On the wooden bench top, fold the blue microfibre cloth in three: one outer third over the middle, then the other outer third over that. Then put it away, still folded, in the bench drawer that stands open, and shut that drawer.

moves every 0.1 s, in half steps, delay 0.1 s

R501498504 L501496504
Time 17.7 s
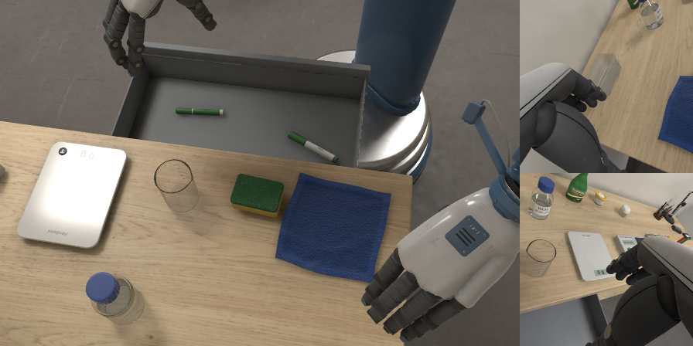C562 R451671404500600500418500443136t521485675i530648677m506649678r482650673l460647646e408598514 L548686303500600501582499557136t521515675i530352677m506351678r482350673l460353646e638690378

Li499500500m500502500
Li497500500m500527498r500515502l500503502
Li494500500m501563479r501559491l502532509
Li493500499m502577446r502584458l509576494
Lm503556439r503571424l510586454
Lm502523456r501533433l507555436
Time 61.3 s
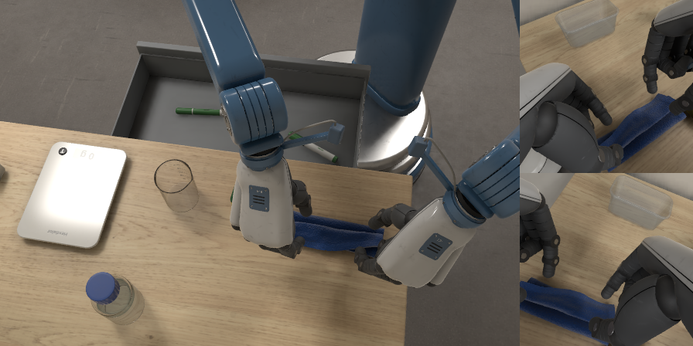C562 R507711331533592519475528407019t521538677i521595678m509562605r486557593l470556584e462641457 L537713326471586543544472585019t521462676i523405678m508438606r486442593l469444584e636706398

L530518509500500500500
R500496503 L516522507503502497500
L505522506506502498500
L500516503504502499500
L500508503
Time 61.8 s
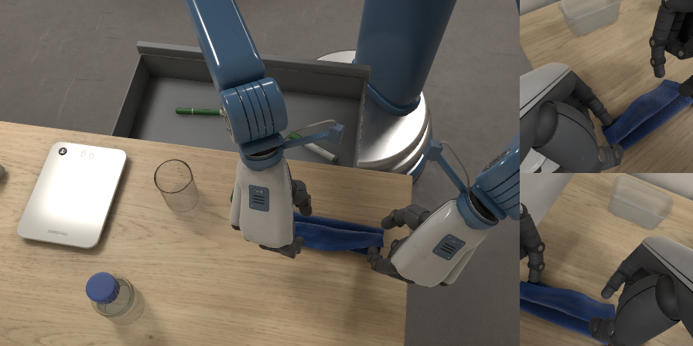C562 R507711331533592519475528407019t521538677i521595678m509562605r486557593l470556584e462641457 L543719328472585544545471584019t521462676i523405678m508438606r486442593l469444584e639707403

hold
Li499500500
hold
Lt501499500i499501500m501500500
L500498503503502497500t501498500i499502500m501500499
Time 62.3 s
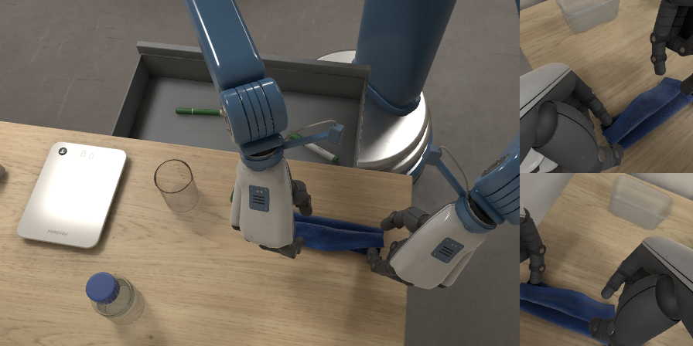C562 R507711331533592519475528407019t521538677i521595678m509562605r486557593l470556584e462641457 L543720328472585545545470584019t521462676i522405678m508438606r486442593l469444584e639707403

L501496504506502498500t501491498i500509498m501500497r500500498l501500498
L502494506500500500500t500498500i499503500m500500499r500501501l501500500
L503494510494498502500t500498500i500504500m500500501
L503492513485494504500t500500501
L501490514479490506500t500498501i500504500
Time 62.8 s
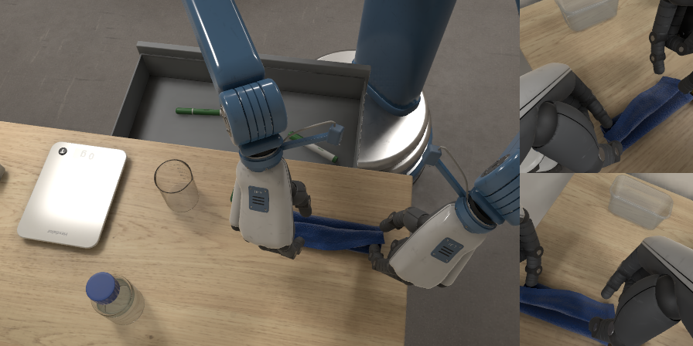C562 R507711331533592519475528407019t521538677i521595678m509562605r486557593l470556584e462641457 L543720329472585546545470584012t522457676i522410678m509438604r486443594l470444584e640707404

L501490514478488508500t500497500i500503500
L503494513479488509500t499496500i500504500
L503496513482492507500t499496500i500504500
L503498513488494504500i501504500
L502498512493496503500t500496500i500504500
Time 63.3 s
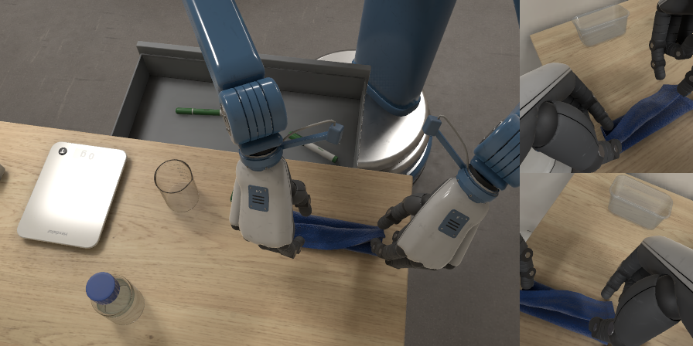C562 R507711331533592519475528407019t521538677i521595678m509562605r486557593l470556584e462641457 L543719330463589527539488591005t521453676i522415678m509438606r486443594l470444584e641712418

L503500510494496502500t500496500i500504500
L502500509496498501500t500496500i500503500
L502500509497498503500t501497499i501504499r500499499
L502498509497498503500t502484495i503517494m500500497r500499497l500500498
L502498509t503472489i505528488m500501495r500500496l500500496
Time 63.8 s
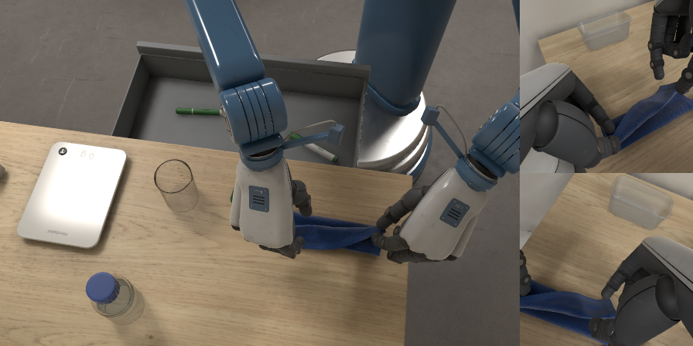C562 R507711331533592519475528407019t521538677i521595678m509562605r486557593l470556584e462641457 L544719332461590521536494593000t521448676i523421678m509438606r486443594l470444584e642714424

L502498506497500500500t504469487i506530486r500500496l501500496
Lm500500495r500500496l501499496
Lm500500495r500500496l501499496
Lt504471487r499500496
Li506528486m500500496r499499496l500499497
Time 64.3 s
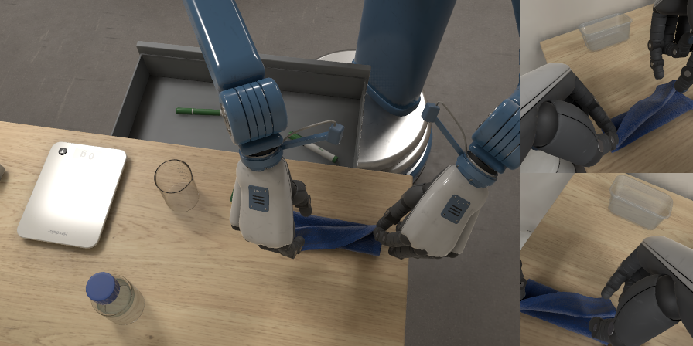C562 R507711331533592519475528407019t521538677i521595678m509562605r486557593l470556584e462641457 L544719333460590519536496593000t521442675i524427676m509438598r486443588l470443579e642715426

Lm500500496r500499496l500499497
L500496503m500500496r500499496l500499497
L499488498m500500496r500499497l500499497
L495482491498498501500i506529486m500499497r499499497
L492478478497498503500m500499497r499498498l500499498
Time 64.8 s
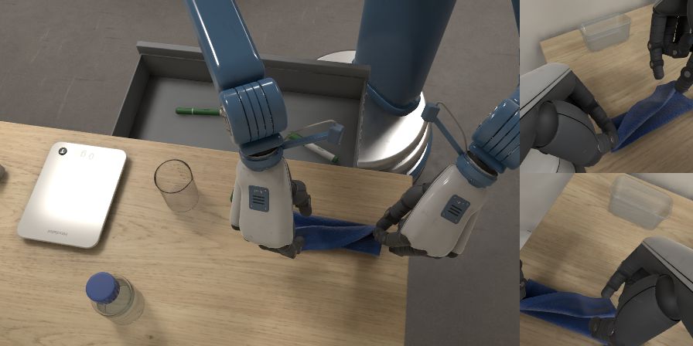C562 R507711331533592519475528407019t521538677i521595678m509562605r486557593l470556584e462641457 L544719332460590519536496593000t521442675i524427676m509438592r486442582l469442574e642715426

L488478466496498501500m500498498
L486482457496498501500t504470487i506529485r500498499
L485490456496498501500r500498499
L487494464t500502502i499498502m499502516r500503514l501504513
L492496478496498501500t500499502i499499502
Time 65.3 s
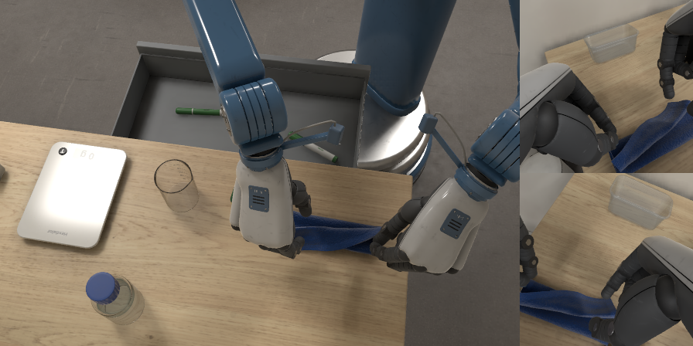C562 R507711331533592519475528407019t521538677i521595678m509562605r486557593l470556584e462641457 L541715322459590516534499594000t521442675i524428677m509436589r486440579l469441572e638714417

L497496493i500500501r500502512
L500496500t502490497i502510496m500499503r500499502l501500502
L500496503t501495499i501505499m501500495r500500496l501499496
Li501505499m501500495r500500496
Lt501495499m500500495r500500496
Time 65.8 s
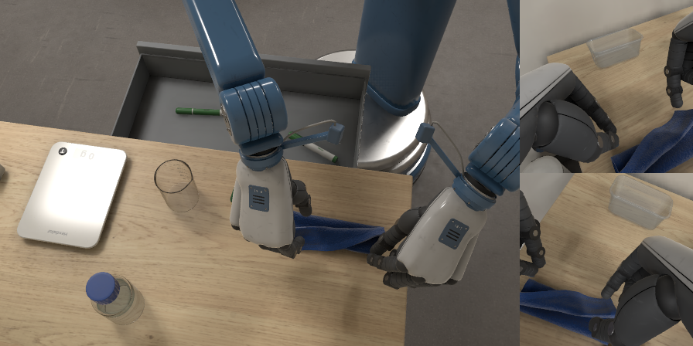C562 R507711331533592519475528407019t521538677i521595678m509562605r486557593l470556584e462641457 L539715319459590514533500594000t521443677i524426678m509438604r486443592l470444583e637714415

Lt501497499i500503499m500500497r500499497l500499497
Lt501497499i500501500m500500501r500499500l500500499
Lm500500503r500500502l500501502
Lm500500504r500500503
Lt501496498
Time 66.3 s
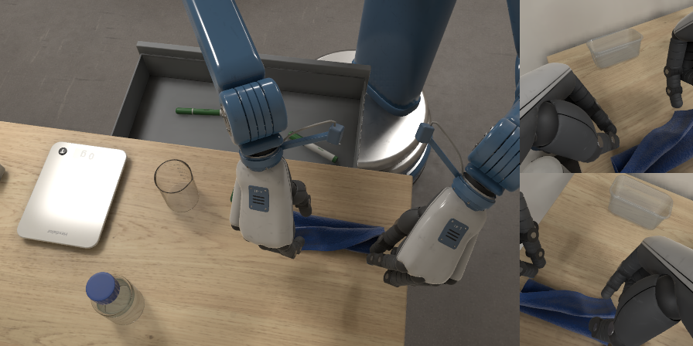C562 R507711331533592519475528407019t521538677i521595678m509562605r486557593l470556584e462641457 L539715319459590514533500594000t521444677i524426679m509438600r486442589l470444580e637714415

L501498504i501503499
Lt501496499m500500499r500500499l501499499
Lt501495499i501504499m500500497r500500498l501499498
L500496503m500500496r500499497l500499497
Lm500500496r500499497
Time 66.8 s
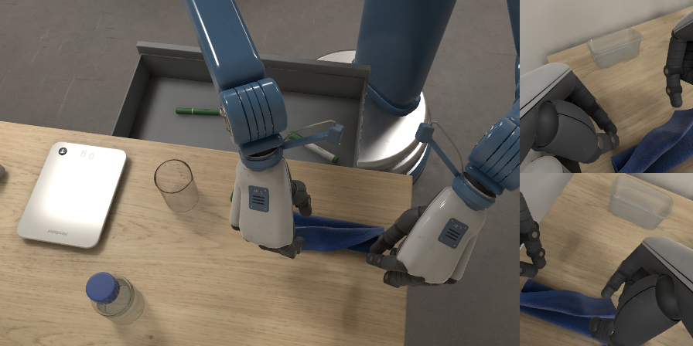C562 R507711331533592519475528407019t521538677i521595678m509562605r486557593l470556584e462641457 L539715319459590514533500594000t521443677i524426679m509438601r486442590l470444581e637714415

Lt501497499i500503499m500500498l500500499
Li500502499m500500501r499500500l501500501
Lt500497499m500500502r500501502
Lt500497499i500499500m500500503l501501502
Lt500497499m500500503r500501503l500501502
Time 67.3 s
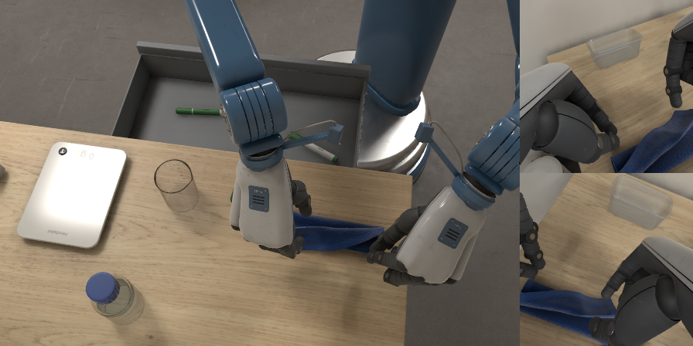C562 R507711331533592519475528407019t521538677i521595678m509562605r486557593l470556584e462641457 L539715319459590514533500594000t521445677i524428678m509438599r486442589l470443580e637714415

Li499497501m500500503r500500503l500501503
Lm500500503
Li500498500r500500502
Lt501495498i501502499m500500499r500500499l500499499
Rt500501500i500499500 Lt501488496i502510496m500500497r500500498l500499498
R499498506496502501500 L498498510t501492497i501507497m500500498
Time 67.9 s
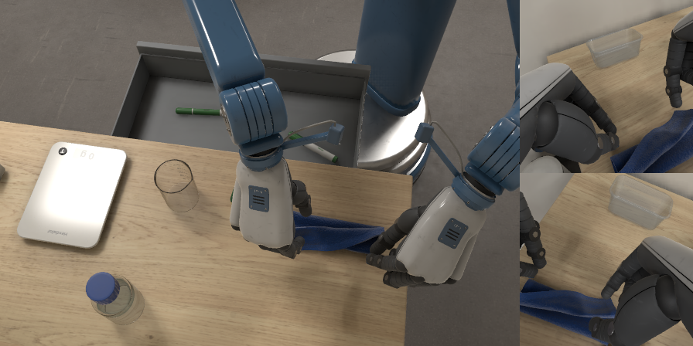C562 R507711331533592519475528407019t521538677i521595678m509562605r486557593l470556584e462641457 L539715319459590514533500594000t521443676i524425679m509438603r486443592l470444583e637714415

R500502510493502503500t501509498i501492498m500500498r500500499l500500499 L492498519498500501500t500503499i499497499m500500501r500500501l501500501
R500508516482504507500t500502500i500498500m499500500r500500501l500499500 L485500535496498501500t500511500i498488500m500500504r500500503
R501512520475508510500t500504499i500496499r499500500 L479500550493496501500t500513501i498486501l500500502
R502514522473508509500t499496501i499503501r500500501l500500501 L475502559491496502500i499490501r500500502l500501502
R505514519475506507500t500499500i500499500m500500501 L474506557491496505500
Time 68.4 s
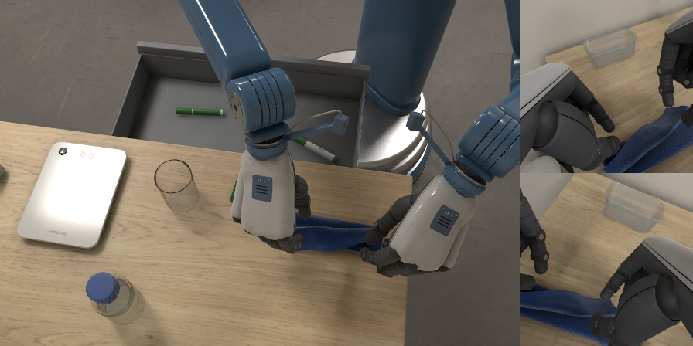C562 R507713333529596507471516406012t522543676i522591678m509562605r486557594l470555584e454643462 L536715325458590511532503595002t521451676i523416678m509438605r486443593l470444583e636716421

R504520515484504505500t501508498i501492498m500500498r500500497l500501498 L483514539t501501500
R503526507t500500501i500499500m500500501r499500500l501500500 L492522522t500499500i499499500
R501528502t500504499i500496499m500500499r500500499l501500499 L498528507500500500500t500499500
R500528503t499495501i499505501 L500530503t500499500
R499524506m500500501r500500501l500500501 L500526503
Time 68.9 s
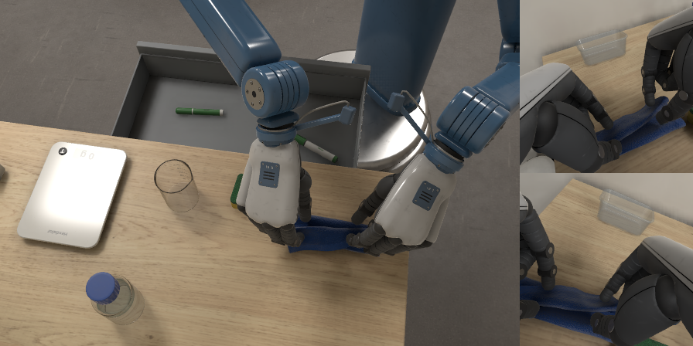C562 R507719334525597495467503405009t522544676i522588677m509561605r486557593l470556584e450648467 L532720333456590506530508595008t521454676i522412678m509438605r486443594l470445585e635720432

R499520506499500498500t500495501i499505501l500500501 L501520504t500501500i500498500
R500512503i499504501m500500501 L498512501502502499500
R500504500t500497501i499504501 L497506497506504498500
R499504498t500494501i499506501 L498506494510504497500t500505501i499496500
R499504498t500495501i499505501 L499506493510504497500t500504501i499497500
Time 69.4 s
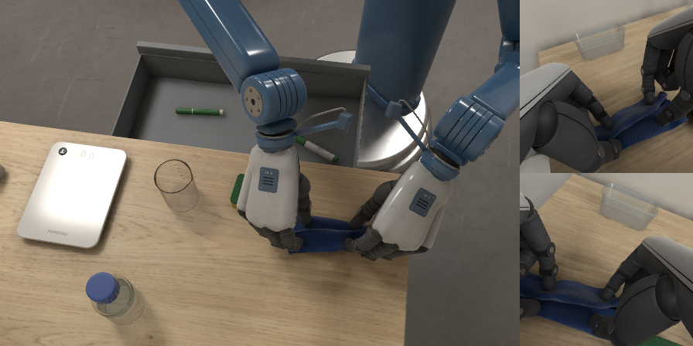C562 R507723334526596494468503405013t522542676i522591678m509562606r486557594l470556585e451650467 L532724333457590508531506595008t521454676i522412678m509438605r486443594l470445585e635719433

R499504498t500492501i499508501 L499504493509504495500t500507500i498493500
R499504498498502501500t499495501i498506501 L499504493507504497500t500504500i498495500
R499504498t499492500i498509500 L498506494507502497500t500507500i498490501
R500504500t499495500i499506500 L498504494
R499504498t499492500i499509500 L499504496t499508500i498486502
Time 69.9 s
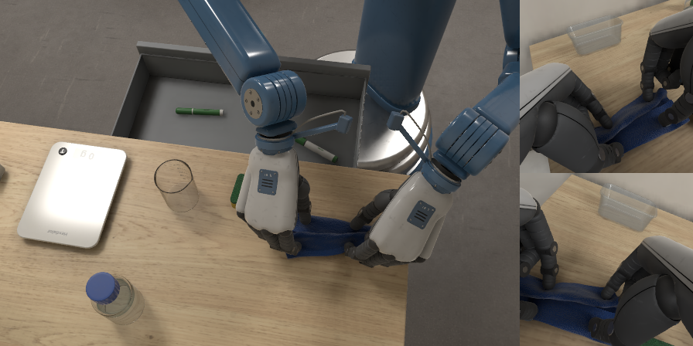C562 R507723333525597494467503406020t522537677i521595678m509562606r486557594l470556585e451650467 L532725331459590516534499594014t522460677i522411676m509438605r486443594l470445585e635718425

R499504498i499508500 L499504496t499505500
R500504500t499490500i499511500 L499504496t499508500i499484501
R500504500 L499502496
R500504500t499490500i500509500 L497502497t499508500i499488500
R499504498t499491500i500508500 L497500497500500500500t498508500i499491500
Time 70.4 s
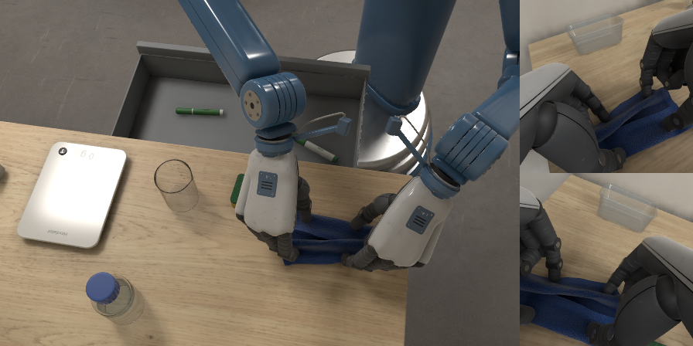C562 R506724332525597494467502406033t522529676i521605678m509562606r486557594l470556585e452650466 L531725330460590517534498594030t522469676i521396678m509438605r486443594l470445585e634718423

R499504498t499494501i500508501 L499500496t499510500i500489500
R499504498t500506500i500496500m500500499r500500499l500500499 L499500496t499509500i500491500
Rt501515499i501487499m500500496r500500496l501500496 L499500496t499509500i500493500
R499504498t501524497i502479497m500499495 L497500497t499504500i500493500
R499504498t500517498i501485498m500500495r500500496l501501496 L497500497t499500500i500502500
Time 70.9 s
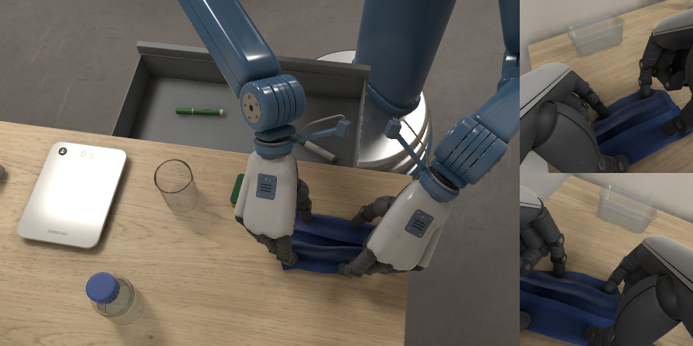C562 R506724331525597494467502406035t522528676i521606677m509562604r486557592l470556583e452650465 L531725328459590517534498594048t522480676i521384678m509438605r486443594l470445585e633718422

R499502498498500501500t499508499i500494500m500500497r500500497 L500500497t499500500
Rt499499500i500503501 L500500497t500496500i501503500
R497502500t498495501i499505501m500500503r500500502l501499502 L499500496t500492500i501505500m500500498r500500498l500499498
R496502498t498488502i499510502r500501504l500500502 L499500496t499494500i500503500m500500499r500500499l500499499
R497502497t498492502i499506502m500502505r500501505l500500502 L497500497t499499500i500501500
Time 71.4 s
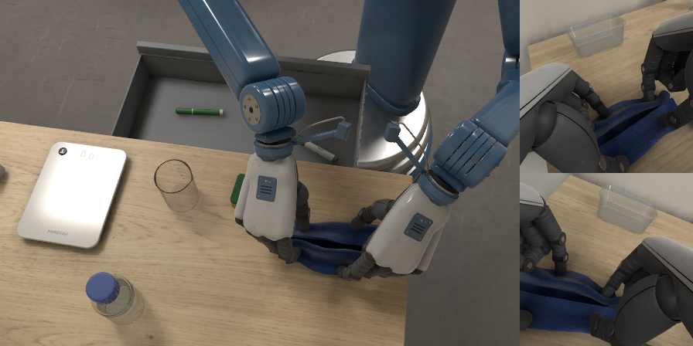C562 R506724330525597493467502406015t524541675i523594676m509561600r486557588l470556580e453650465 L530725327459590517534498594046t522479676i522385678m509438605r486443593l470445584e633718421

Rt498488502i499509502m500500503r500500503l500500503 L497500497t499508500i500496500m500500501r500500501l501500501
R497504500t498492501i499505501m500500503r500500502 L499500496t499504500i499500500m500500502
R497504500t497489501i498508500 L499500496t499507500i499497500
R499504498t497494501i498504500 L497500497t498503500i499499500
R499504498t497492500i499507500 L497500497t498506500i499494500
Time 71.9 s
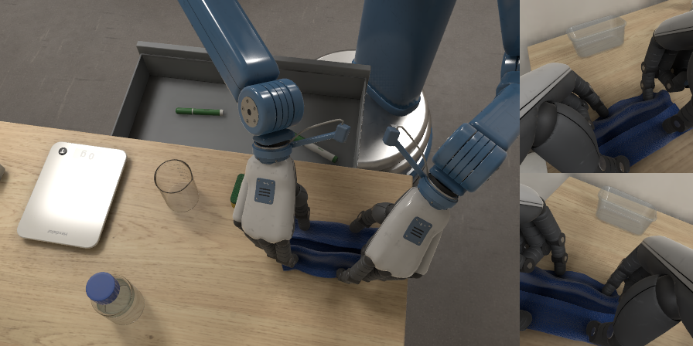C562 R505723329525597493467502406030t523531677i522602678m509562605r486557594l470556584e454650464 L530725325459590517534498594047t522481676i522387678m509438606r486443593l470444584e632717419

Rt497489500i499510500 L499500496t498510500i499490500
R498506501t498486500i500514500 L500500497498500501500t499513500i500486500
Rt498483499i500516499 L500500500t499512500i500488500
Rt498483499i500517499 Lt498509500i500492500
Rt498486499
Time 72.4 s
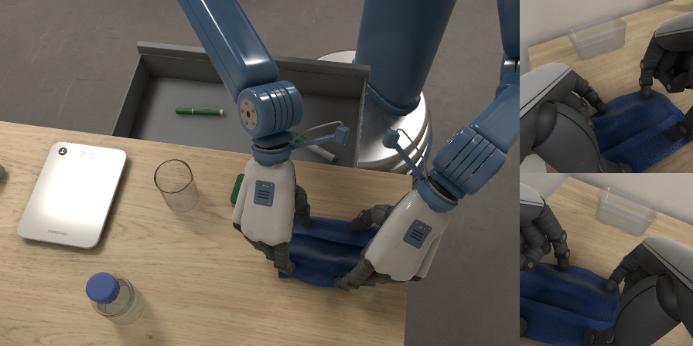C562 R505724328525597493467502406050t521517677i521615678m509562605r486557594l470556584e455649464 L529725324459590516534499594067t522493677i521373678m509438606r486443593l470444584e632717419

Ri500508500 Lt499497500i501503501m500500499
Rt499495500i500505500 Lt500481500i501518501m500500496r500500497l500500498
Rt500508501i500492501m500500499r500500499l500500499 Lt501467498i502531499m500501495r500500496l500500496
Rt501520500i501481500m500500496r500500496l500500497 Lt501461496i502537496m500500495r500500496l501500496
Rt502532497i502470497m500499495l501501496 Lt501469495i502529495m500500495r500500496l501499496
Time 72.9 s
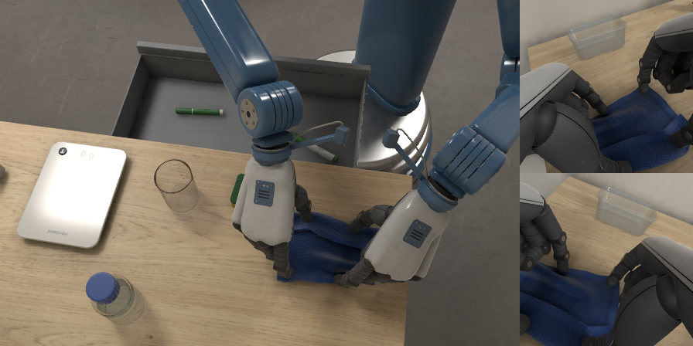C562 R505724328525597493467502406060t521510676i521622678m509562605r486557594l470556584e454650464 L529725324459590516534499594047t523481677i522386679m509438602r486443591l470444582e632717419

Rt501531496i502472496m500500495r500500496l501501496 Lt500483497m500500495r499500496l501499497
Rm500500495r500500496l501501497 Lt499497500i499502500m500500496r499500496l501499497
Rt499508499i500494500m500500496r500500496l501501497 Lt499502502i499498502m500500496r500499496l500499497
Rt498500501i499500501m500500496r500501496l500501497 Lt498504502i498496502m500500496r500499496l500499497
Rt499497502i499503502m500500496r500501496l500501497 Lt499503502i499497502m500500496r500499496l500499497
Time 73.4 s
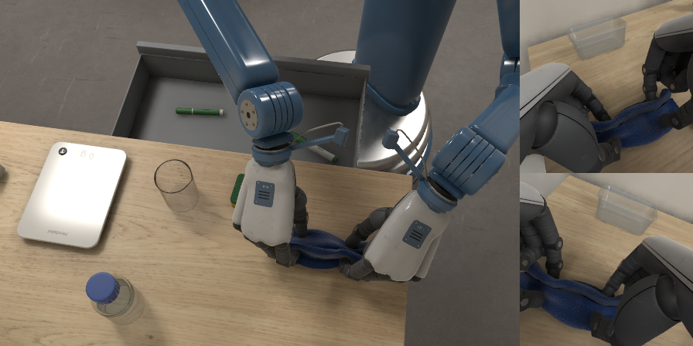C562 R505724328525597494467502406010t523544673i523589674m509561597r486557587l470557578e455650464 L529725324459590516534499594007t523454674i523412675m509438595r486443585l470443577e632717419

R500500503t498496502m500500496r500501496l500501497 Lm500499497r499498498l500499498
Ri499503502m500501497l500501497 Lt499502501i499498501m500499500r499498500l501500500
Rt498495502m500502499r499502499l500500499 Lm500499503r500499502l500501502
Rt499503500i500495499m500501503r499501502l501499502 Lt499497500i500504499m500500505r500500504l501501504
Rt500516496i502483495m500500503 Lt500489498i501512497r500500502l501501502
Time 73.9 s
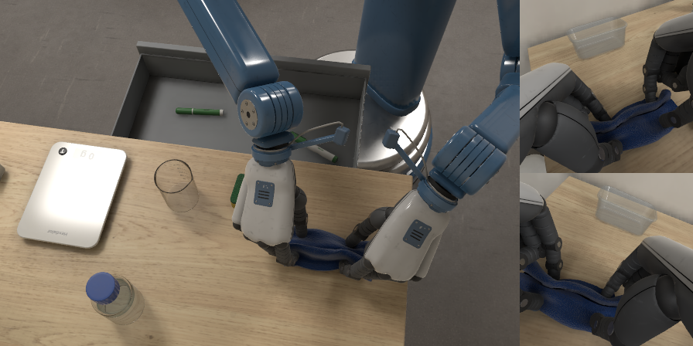C562 R505724328525597493467502406013t523543675i522592677m509562592r486559582l469559574e454650464 L529725324459590516534499594012t522456675i522409677m509437592r486441583l469442575e632717419

Rt501526492i504473491m500500501r500501500l501500501 Lt501481494i503520494m500500499r500500499l501500500
Rt501522493i503479493m500501497r500501497l500501498 Lt501484495m500499496r500499496l500499497
Rt501514496i502488496m500501498r500501498l500501498 Lt500489497i501510497m500500497r500499498l500499498
Rt499503499i500498500m500500503r500499502l501499502 Lt499498500i500502500m499500503r500501503l501501502
Rt498491503i498509503m500500507r500497506l500499505 Lt499509502i499493502m499500507r500500506l500500505
